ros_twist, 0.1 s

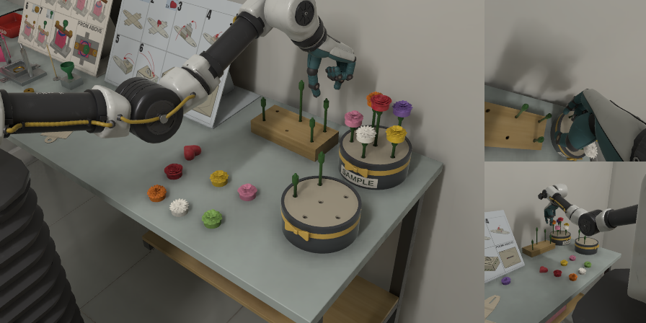R 694 -411 164, -1 0 -100, 92 -39 -1, 23, tips 15 21 125, 15 73 126, 7 43 74, -10 40 66, -21 39 60. Base. Camera -171 -877 725, 61 50 -61, 60 -80 -5

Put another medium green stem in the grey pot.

twist: {linear: {x: 0.050, y: 0.024, z: -0.050}, angular: {x: 0.00, y: 0.00, z: 0.12}}
gripper: {position: 0.022}
thumb: {thumb_x: 0.000, thumb_y: 0.000, thumb_z: 0.000}
index: {index_x: 0.000, index_y: 0.000, index_z: 0.000}
middle: {middle_x: 0.000, middle_y: 0.000, middle_z: 0.000}
ring: {ring_x: 0.000, ring_y: 0.000, ring_z: 0.000}
little: {little_x: 0.000, little_y: 0.000, little_z: 0.000}
cmd_vel: {linear: {x: 0.000, y: 0.000}, angular: {z: 0.00}}
